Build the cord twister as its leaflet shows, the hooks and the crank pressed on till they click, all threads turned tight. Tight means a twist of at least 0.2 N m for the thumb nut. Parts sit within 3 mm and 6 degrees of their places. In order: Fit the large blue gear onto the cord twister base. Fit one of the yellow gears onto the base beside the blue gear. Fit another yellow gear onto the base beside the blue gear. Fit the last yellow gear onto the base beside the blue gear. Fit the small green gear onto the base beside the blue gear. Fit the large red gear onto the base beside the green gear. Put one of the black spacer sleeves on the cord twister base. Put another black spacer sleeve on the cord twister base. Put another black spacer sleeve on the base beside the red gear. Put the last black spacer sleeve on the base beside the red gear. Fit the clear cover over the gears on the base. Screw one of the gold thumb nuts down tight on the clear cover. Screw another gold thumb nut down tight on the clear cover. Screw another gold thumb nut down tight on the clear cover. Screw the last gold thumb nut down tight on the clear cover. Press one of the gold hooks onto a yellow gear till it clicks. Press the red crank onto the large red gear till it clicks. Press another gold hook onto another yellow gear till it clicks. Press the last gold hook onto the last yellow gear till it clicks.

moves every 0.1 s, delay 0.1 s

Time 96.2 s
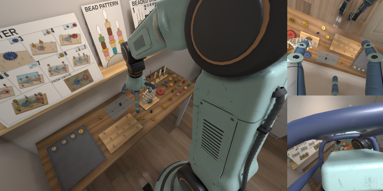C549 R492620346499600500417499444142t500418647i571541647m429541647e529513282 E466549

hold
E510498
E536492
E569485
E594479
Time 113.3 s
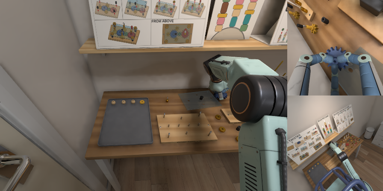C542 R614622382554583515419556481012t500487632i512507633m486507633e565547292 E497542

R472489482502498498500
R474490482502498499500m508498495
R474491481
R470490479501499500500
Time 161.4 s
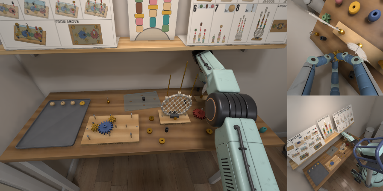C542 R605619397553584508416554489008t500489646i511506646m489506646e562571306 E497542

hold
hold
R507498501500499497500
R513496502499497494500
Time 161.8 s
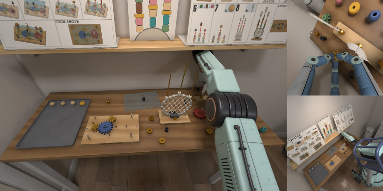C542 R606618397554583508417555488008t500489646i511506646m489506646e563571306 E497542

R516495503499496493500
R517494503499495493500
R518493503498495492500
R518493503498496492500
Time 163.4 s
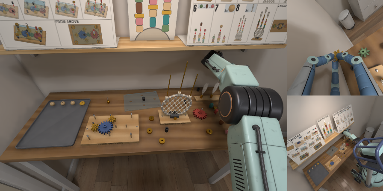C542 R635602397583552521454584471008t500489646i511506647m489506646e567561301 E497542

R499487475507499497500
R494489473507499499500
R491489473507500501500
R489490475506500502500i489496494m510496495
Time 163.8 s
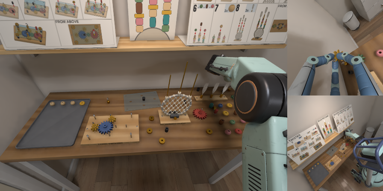C542 R635597387585545528459589479008t500489646i511506647m489506646e565544290 E497542

R486491475504501503500i488495494
R483491474504501505500t500506497i487494493m512495494
R478491470504501506500i487494492m512495493
R474491466503501507500t500507497
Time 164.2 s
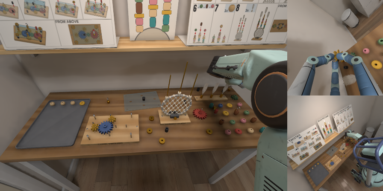C542 R627592374582548532454588487008t500489646i511506646m489506646e560530275 E497542

R469492464502502508500
R465494463502502509500
R463496465501502509500
R461497467500502508500
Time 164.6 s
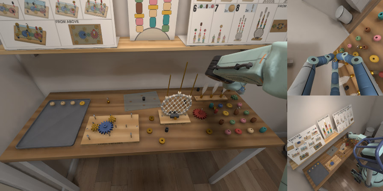C542 R614590360577555532445583491008t500489646i511506646m489506646e556522263 E497542

R458499467499503508500
R455500467499503508500
R451501467499503508500
R449502468498504508500
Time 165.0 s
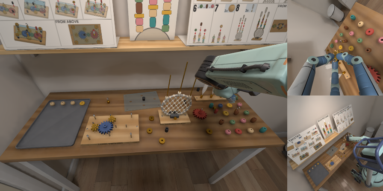C542 R595590345572563530436576493008t500489646i511506646m489506646e553516249 E497542

R451502473498504508500
R452503476498504507500
R455503480498503506500
R456504484498503506500
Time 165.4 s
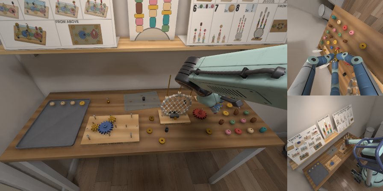C542 R574591333566570526428569496008t500489646i510506646m489506646e553513241 E497542

R456504486497504506500
R454505488497504506500
R450506489497504506500
R448506491497504506500
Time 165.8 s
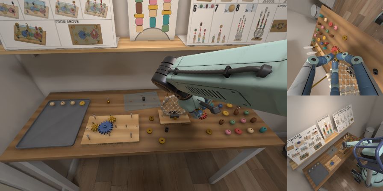C542 R555593327562576521423563498008t500489646i510506646m489506646e553514242 E497542

R444507492497505506500
R442508494497505506500
R439509495496505506500
R437509495496506506500
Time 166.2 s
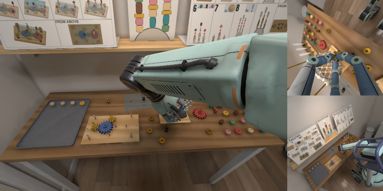C542 R530596323556581514418557501008t500489646i510506646m489506646e547516249 E497542

R436510496496506506500
R436511496496506506500
R437511497496506506500i487495493m513496493
R437511497496505506500
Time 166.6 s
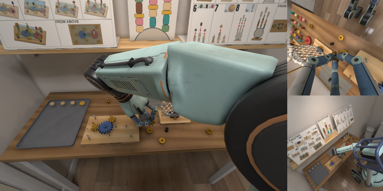C542 R503600321551586504414550506008t500489646i510506646m489506646e534523260 E497542

R442510497496505505500
R445510497496505505500
R445511497496505505500
R447512497496505505500
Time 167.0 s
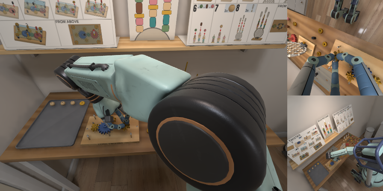C542 R479604319545589496411545510008t500490646i510507646m489506646e519532267 E497542

R460514498497503504500
R475515499498502503500
R488512500
R496506500
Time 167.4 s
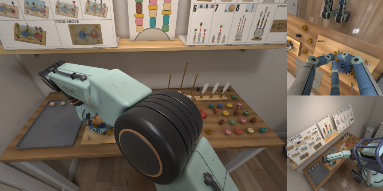C542 R464610318540591490410541512008t500490646i510507646m489506646e506544272 E497542

R499503500
R500502500
hold
hold
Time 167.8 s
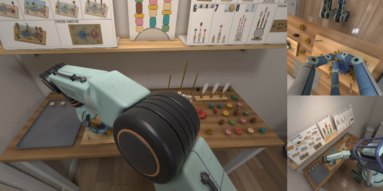C542 R463611318540591490410541512008t500490646i510507646m489506646e506544272 E497542

hold
R501503499501499501500
R501506499501498501500
R501507499501499501500
R500508500
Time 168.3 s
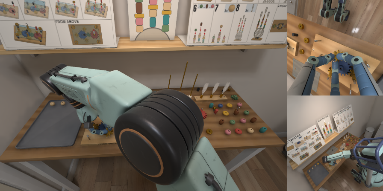C542 R463612318539592492409540511008t500490646i510507646m489506646e507543272 E497542

R500509500
R500510500
R500509500
R500506500
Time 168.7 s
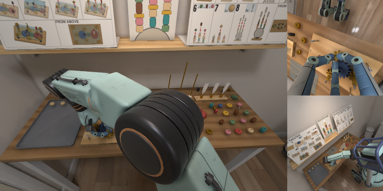C542 R464617318539592492409540512008t500490646i510507646m489506646e507543272 E497542

hold
R500502500
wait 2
Rt500503499i494497497m507498497
Rt500501500i499500500m501500500
R500501500t500498500i502501500m498501500
Rt500496500i503502500m496503500
Rt500490500i508505500m492505500
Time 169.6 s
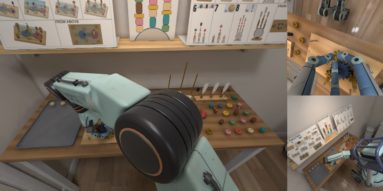C542 R463618318539592492409540512010t500488646i512507646m488506646e507543272 E497542

Rt500490500i508505500m492505500
Rt500493500i505503500m495503501
hold
hold
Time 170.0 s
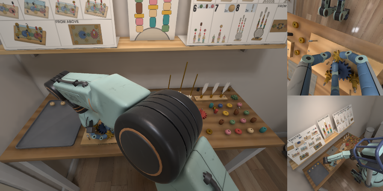C542 R464618318539592492409540512028t500478646i519511646m481511646e507543272 E497542

hold
R500495500
R500487500
R499478500
R497470500
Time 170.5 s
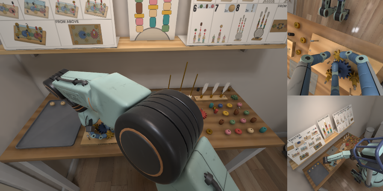C542 R464615318539592492409540512029t500477646i519511646m480511647e507543272 E497542

R494469498500500501500
R491477495500500502500
R492486495501500502500
R496494498
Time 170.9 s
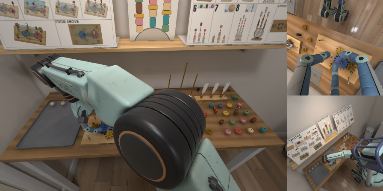C542 R461603317537592492408538511029t500477646i519511646m480511647e507542270 E497542

R499499500
hold
hold
Rt500497501i503501501m498501501
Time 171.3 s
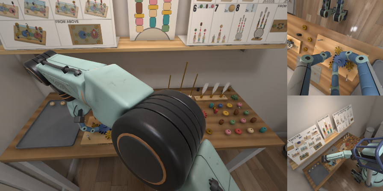C542 R460602316536593493408537512029t500477646i519511646m480511647e507541269 E497542

Rt500483505i515508505m486509504
Rt500462505i533519505m467519504
Rt500452501i541524501m459524501
Rt500461496i538522496m462522496
Rt500477495
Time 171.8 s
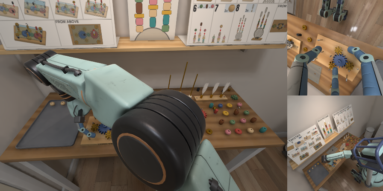C542 R460602316537593493408537512096t500442652i547527652m453528652e507541269 E497542

Rt500488496
Ri504502498
hold
hold
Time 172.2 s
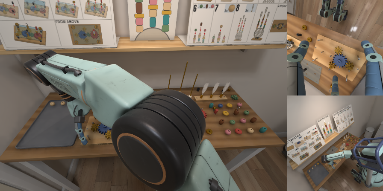C542 R460602316537593493408537512142t500418646i570541647m430541647e507541269 E497542

R505500500t500508501i494497500m506497500
R512501500501500501500t500514501i490494500m510494500
R522501499502501502500t500513500i490494499m509494499
R530501499503501502500t500509499i491495499m509495499
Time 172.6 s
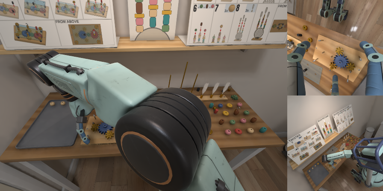C542 R462602316536593493408537512134t500425647i565538647m435538647e509539269 E497542

R533501500503501502500t500505500i490495500m509495500
R535502500503502502500t500505500i489494500m510494500
R535502499504502502500t500505500i489494500m511494500
R535502499504501502500t500507500i490494500m510494500
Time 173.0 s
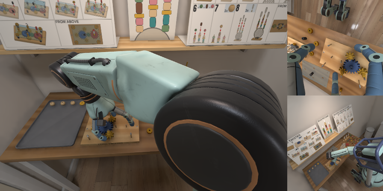C542 R476603316533594497407533516110t500435647i553531647m447531647e522529265 E497542

R536502499503501502500t500508500i490494500m510494500
R537502500503502502500t500508500i490494497m510494498
R536501501504502502500t500508500i490494494m510494495
R535501500504501502500t500509500i490494490m510494491
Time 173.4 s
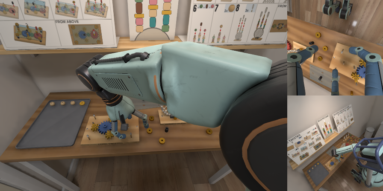C542 R492604316530595501406529520084t500444647i540524646m459524646e534522258 E497542

R535502500503501502500t500509500i489493489m511493488
R536502501503502502500t500511495i490494492m510494491
R535502501503502502500t500512491i491494496m509495495
R535502501504502502500t500512488i493496498m507496498
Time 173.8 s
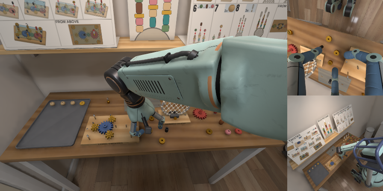C542 R509606317526596506406524524052t500458644i526515633m474515634e547516249 E497542

R536502501504501502500t500513490
R535502501503501502500i498499500
R535502502503502502500t500507498
R536502503503502502500t500505499
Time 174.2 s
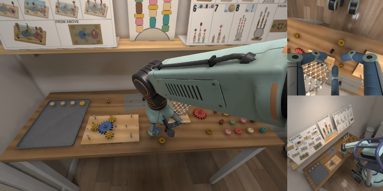C542 R523606317523597510406519527035t500471633i520512632m479512633e552514243 E497542

R535502503503502502500t500495503i499499500m501499500
R535502504504502501500t500498500i495498498m505498498
R535502505504501501500t500503500i499500500m501500500
R536501506503501502500i501501500
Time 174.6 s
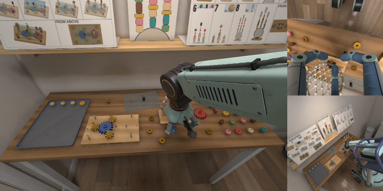C542 R538608319520597515406515530033t500471634i519511632m481511632e555512236 E497542

R535501507503502502500m498501501
R535502508503502502500
R535502508503502502500
R534502509503502502500
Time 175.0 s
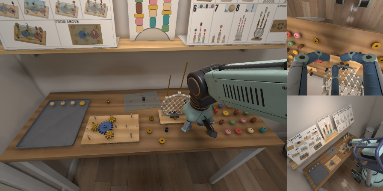C542 R555609323516597519406509533030t500477633i520512632m481511632e553512232 E497542

R534502511502502502500
R534502513502502501500
R533502513503502501500
R532502513503501502500
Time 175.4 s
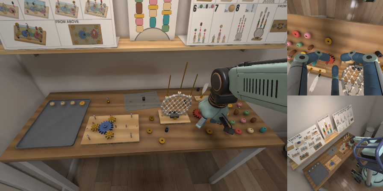C542 R568609327513597522407505536030t500477633i520512633m480511632e552512235 E497542

R532501515502501502500
R533502517502502502500
R532502517502502502500
R531502517502502501500
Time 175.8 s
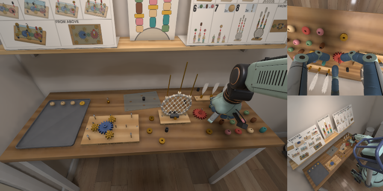C542 R582610334510596525407500538030t500477633i520512633m480511632e553514243 E497542

R530503518502501501500
R529503519502501502500
R529503519502502502500
R529504520502502501500
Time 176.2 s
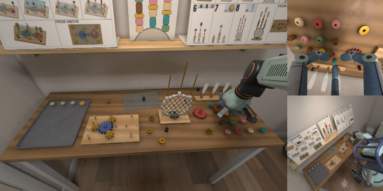C542 R596611342507596527408496539030t500477633i520512632m480511632e558517253 E497542

R528504521502501501500
R528504521502501502500
R527504522502501502500
R527505523502501502500
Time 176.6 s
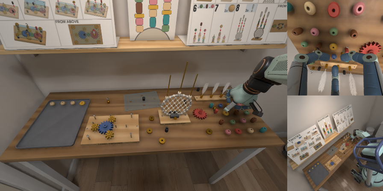C542 R608613351505596529409492541030t500477633i520512633m480511632e565522262 E497542

R526505524502501502500
R526506524502501501500
R524506524502501501500
R523506524502501501500
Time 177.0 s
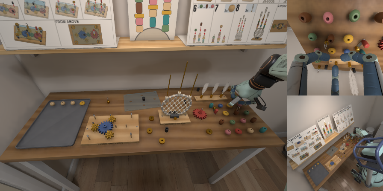C542 R619615361502595531410489542030t500477633i520512632m480511632e573530272 E497542

R523506525502501502500
R523507526
R524507527502500501500
R522507525502500501500
